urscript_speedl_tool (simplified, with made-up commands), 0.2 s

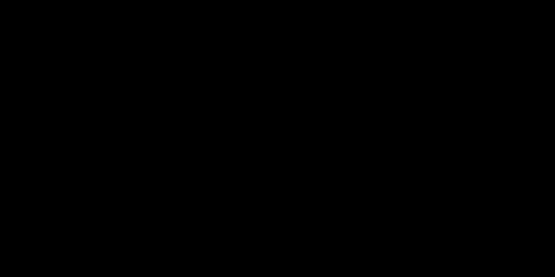R 47 79 233, 0 100 0, -97 0 25, 83, tips 0 -49 96, 0 49 97. L -88 186 437, 50 44 75, 83 0 -55, 0, tips 0 -4 93, 0 -7 72. Camera 1351, 0 25 97, 100 0 0

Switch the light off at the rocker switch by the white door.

right: speedl(in_tool([0.002, 0.001, 0.000, 0.00, 0.00, 0.00]), a=5)
right: rq_move(0)
right: set_thumb([0.000, 0.000, 0.000])
right: set_index([0.000, 0.000, 0.000])
left: speedl(in_tool([-0.001, 0.000, -0.002, 0.00, 0.00, 0.00]), a=5)
left: rq_move(250)
left: set_thumb([0.000, 0.008, 0.007])
left: set_index([0.000, 0.000, 0.000])
